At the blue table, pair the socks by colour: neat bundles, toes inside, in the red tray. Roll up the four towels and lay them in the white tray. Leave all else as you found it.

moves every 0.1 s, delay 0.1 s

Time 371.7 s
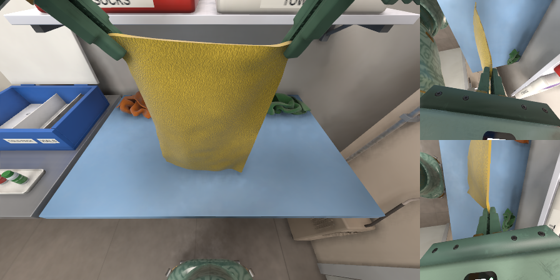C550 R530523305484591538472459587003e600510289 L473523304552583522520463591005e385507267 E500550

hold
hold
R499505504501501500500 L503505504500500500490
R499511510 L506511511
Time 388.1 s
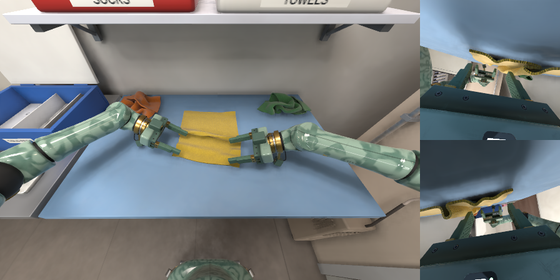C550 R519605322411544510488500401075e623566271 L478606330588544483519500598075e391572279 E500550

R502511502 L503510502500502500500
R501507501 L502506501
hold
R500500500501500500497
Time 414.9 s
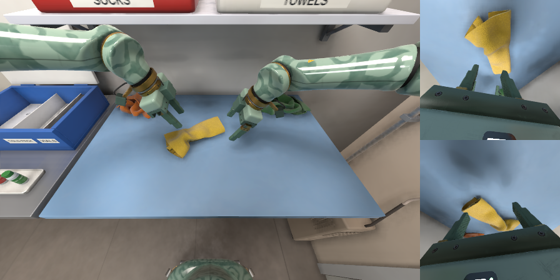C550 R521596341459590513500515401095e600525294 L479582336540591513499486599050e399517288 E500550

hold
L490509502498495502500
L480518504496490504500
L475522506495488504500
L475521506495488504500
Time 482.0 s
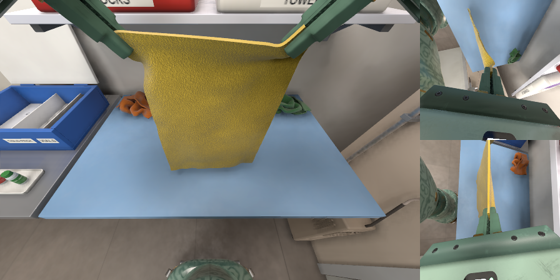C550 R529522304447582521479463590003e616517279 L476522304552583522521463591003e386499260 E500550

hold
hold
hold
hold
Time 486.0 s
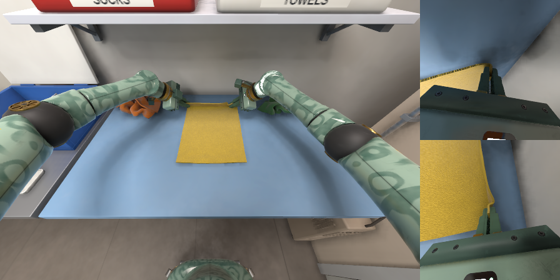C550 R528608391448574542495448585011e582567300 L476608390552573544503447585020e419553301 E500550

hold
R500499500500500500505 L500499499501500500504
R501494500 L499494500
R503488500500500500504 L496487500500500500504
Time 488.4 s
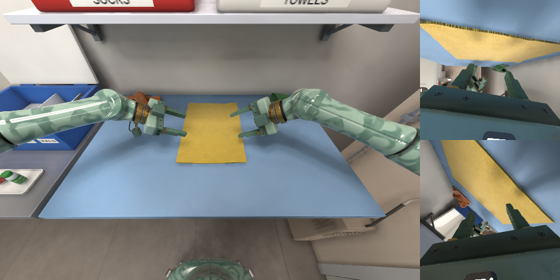C550 R526595342425561525540572443069e619563278 L480595342582554520488482598069e385552280 E500550

R496507474462516518500 L505506475493502493500
R496507477464513515503 L504506477494501494500
R496505480468510512500 L504506479495501495500
R497504483473507510500 L503505483496501496500
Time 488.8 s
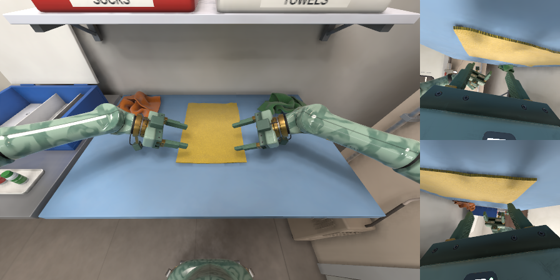C550 R523598330414549513500526403075e622566273 L482598330588546512489495599073e382556276 E500550

R499502489484504506500 L502502490497501498500
R500501496 L501500496499501499503
hold
hold
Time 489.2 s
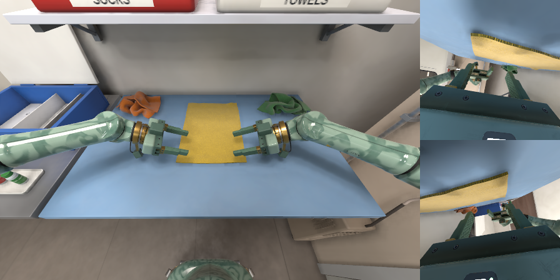C550 R523599325410544507492499400075e623567271 L483599325590543509490499600076e381558274 E500550

L500500499
hold
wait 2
R500509500 L500509501499500500500
R500518501 L500519502
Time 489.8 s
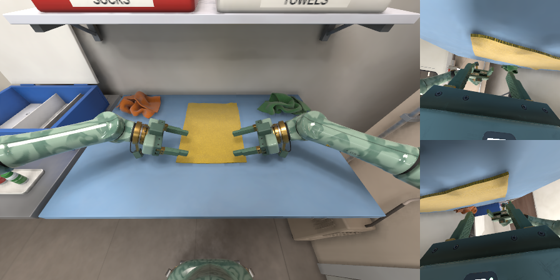C550 R523599325410544507492500400075e623567271 L483599325590543509491499600076e381559274 E500550

R500523502 L501524502499500501500
R500520502 L501522502
R500513501 L500513501
L500504500
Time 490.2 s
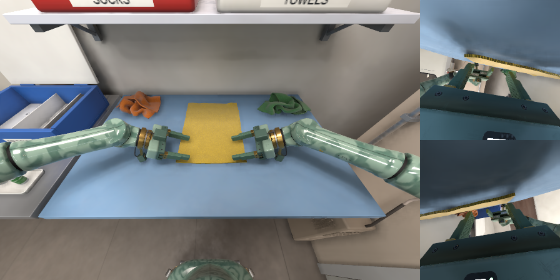C550 R523608326410544507492500400075e621571271 L483608326589544508491500600076e383563275 E500550

R500500499
hold
hold
L500501499
R500501499 L500502499
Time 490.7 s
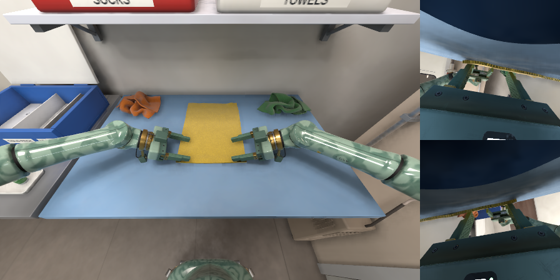C550 R523609326410544507492500400075e621572271 L483609326589544508491500600076e384564275 E500550

L500502500500500500497
R500501500 L500502500500500500496
R500502500
L500502499500500500503
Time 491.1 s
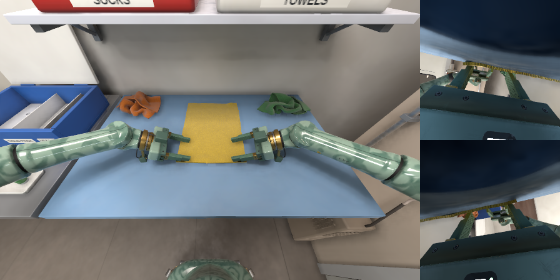C550 R523609326410544507492500400075e621572271 L483610326589544508491500600072e384565275 E500550

hold
R500502500500500500492 L500502500500500501495
hold
R500502502500500500490 L500502501500500500490
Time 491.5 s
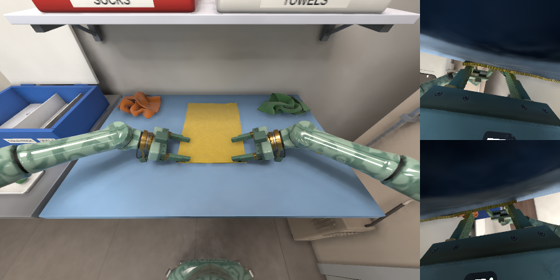C550 R523609326410543507492500400075e621573271 L483610326590544508490500600075e384565275 E500550

L499502502500500500492
R500502502500500499490 L499502503500500501490
R500502503 L500503503500500501492
R500502503500500499492 L500502503500500501490
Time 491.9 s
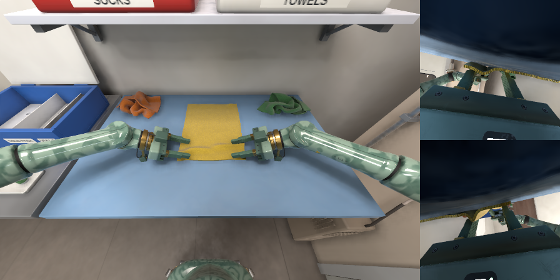C550 R523609327410543507492500400052e620573272 L483610327590544508491501600055e384565275 E500550

R501502503 L499502503
R501502503500501500492 L499503503500500501490
R500502503 L499502503
R500502502500500499492 L499502502500500501492
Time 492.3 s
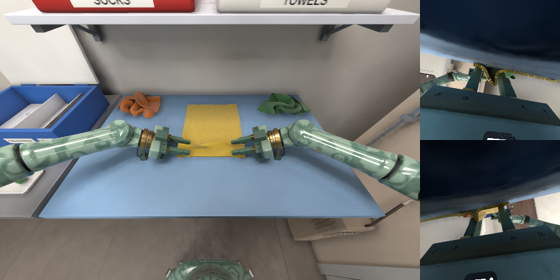C550 R523609328410543507492500400036e620573272 L483610328590544508491501600036e385565276 E500550

R501502503 L499502503
R501502503500500499492 L499502503500500500492
R501502503
R501502503500500499490 L499502502500500501490
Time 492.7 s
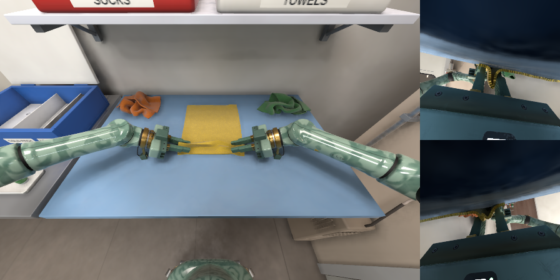C550 R523609329410543507492500400020e620573273 L483610329590543508491501600020e385566276 E500550

R501502502500500499490 L499502502500500501490
R501502501500500499494 L499503502500500501495
R501503501500500499494 L499503501500500501495
L499502500
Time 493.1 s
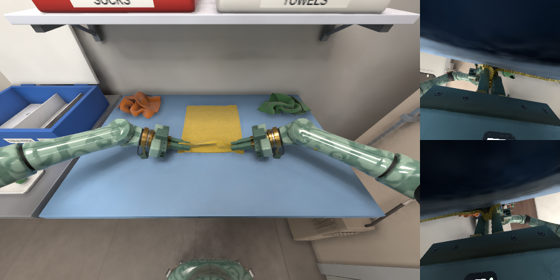C550 R523609330410543507492500400008e619573273 L483610330590543508491501600006e386566276 E500550

R501502500
hold
R501503500
L499503500
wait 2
R501493500500500500500 L499493500
R501483500 L499483500501499500500
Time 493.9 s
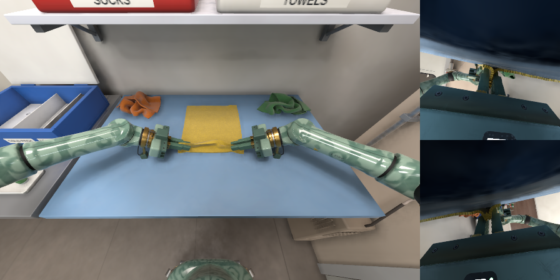C550 R523609330410543507492500400008e619573273 L483610330590543508491501600006e386566276 E500550

R501471499501503503500 L499471499502497497500
R500465496503505505500 L499464496503496494500
R500461495505506507500 L499460495504494493500
R500459495506506508500 L499458495506493492500
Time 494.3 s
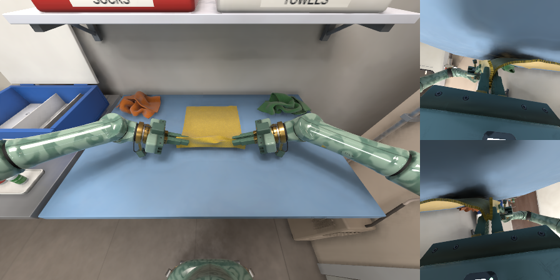C550 R523599329409539511488501401008e622570271 L483600329591539512488499599006e382562274 E500550

R500459495507507509500 L500458494507493491500
R499460494508507509500 L500460493509493492500
R499462494510507508500 L500462493510493493500
R499464494511507507500 L499463493511493493500
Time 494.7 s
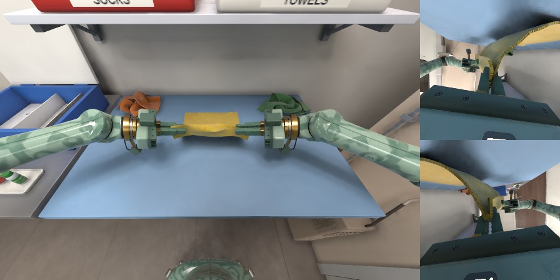C550 R523582327407527524478509403008e627566266 L483583327593527525477491597006e377558267 E500550

R499466494512507506500 L499466494512493493500
R499469494513507506500 L500469494513494494500
R499474494513506504500 L500473494513494495500
R498477494514505503500 L500476494513494497500
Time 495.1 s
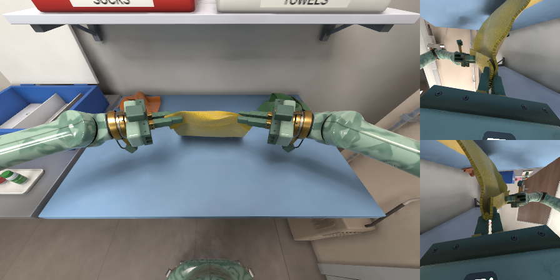C550 R522568325408513537467523408007e631562262 L483568325592513537466477591006e374556262 E500550

R498480495515505501500e505467503 L500480495514495499500
R498483495515504499500e504457506 L500484496515495502500
R500488496515504497500e502466504 L500489496515496504500
R501494497516503495500 L500493496516497505500
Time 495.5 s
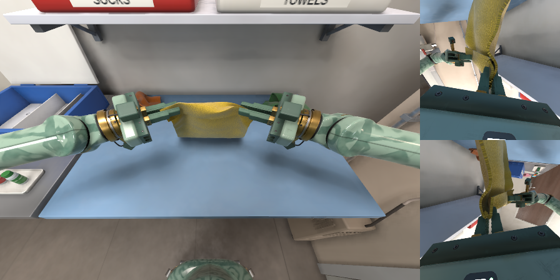C550 R522559323411503545460540418007e633550262 L483560323589503546459460582006e372551261 E500550

R501498499516502493500 L500497498516498507500
R499499499518501491500 L500499499518499509500
R499499499525500486500 L500499500525500513500
R500500499532500482500 L500500500532500518500
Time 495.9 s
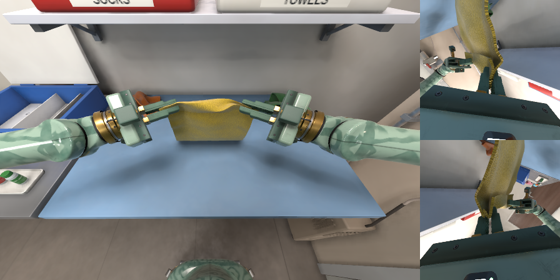C550 R522558322412500548462559429007e633544263 L483558322587500549461441570006e372547261 E500550

R500500500536500480500 L500500500535500520500
R500499499537500480500 L500499499536500520500
R500499499537500480500 L500500499536500520500
R500499499536500480500 L500499499536500520500
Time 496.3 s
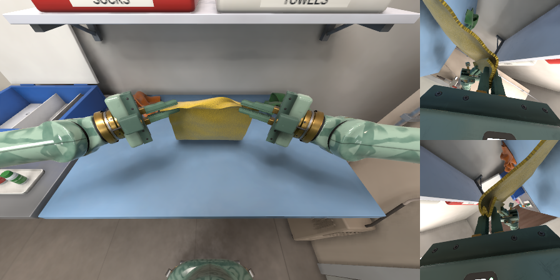C550 R522558322412500548481592465007e632541264 L483558322587500549481408534006e372545262 E500550

R500500500536500480500 L500499500536499520500
R500500500537500480500 L500499500537499520500
R501500500537499481500 L500500499537501520500
R501499499537498481500e501496499 L499499499537502519500
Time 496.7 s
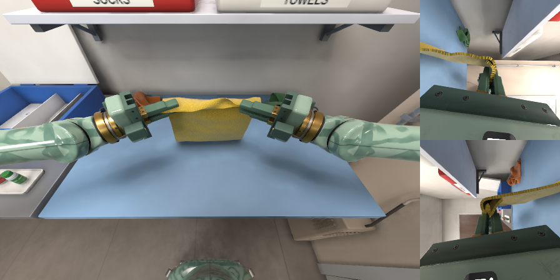C550 R521558322412500548513596524007e632539264 L483558322587499549513404475006e372543262 E500550

R501500499537498481500 L499500499536502519500
R500499500537498481500 L500499499537502519500
R500500500537498481500 L500500499537502519500
R500500500537497482500 L500500499537502518500
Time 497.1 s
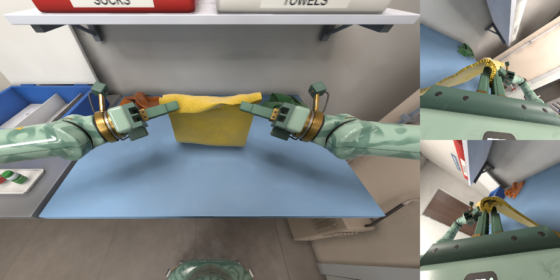C550 R522558322411499545532568566007e632539265 L483558322589499546532432435006e372543262 E500550

R500500499537497482500e499499501 L500499499537502518500
R500499499535498484500 L500499499534502516500
R501499499522499490500 L500499499522502510500
hold
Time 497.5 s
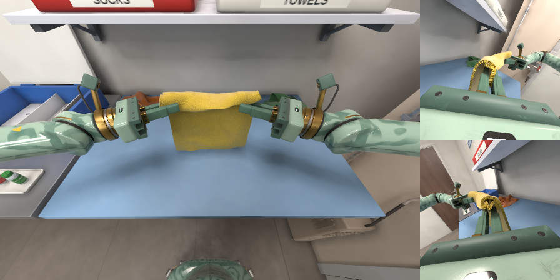C550 R521558322409499540540508591007e632539265 L483558322591499541541492409006e372544262 E500550

hold
R500499500500500500500
hold
hold
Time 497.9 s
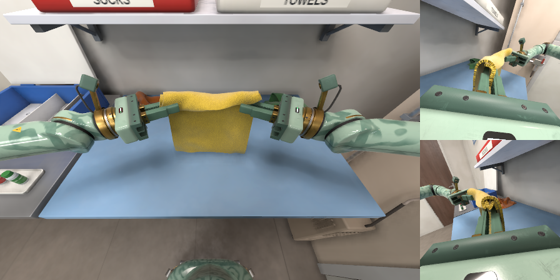C550 R522558322408500540540500592007e632539265 L483558322592499540540500408006e372543263 E500550

R500500499
hold
hold
hold
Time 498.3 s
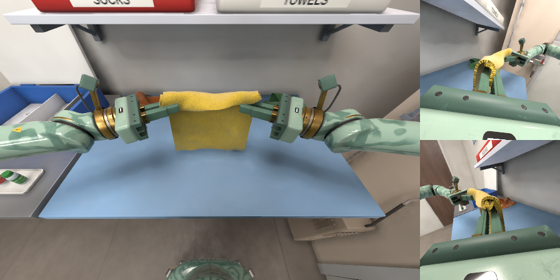C550 R522558322408500540540500592007e632539265 L483558322592499540540499408006e372543263 E500550

hold
hold
hold
hold
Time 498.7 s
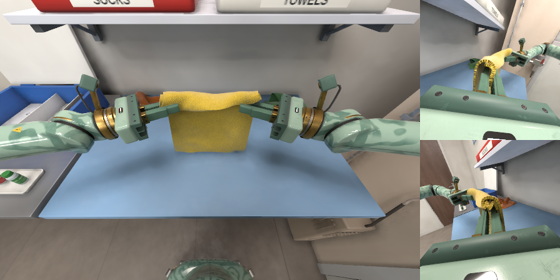C550 R522558322408500540540500592007e632539265 L483558322592499540540499408006e372543263 E500550

hold
hold
hold
hold
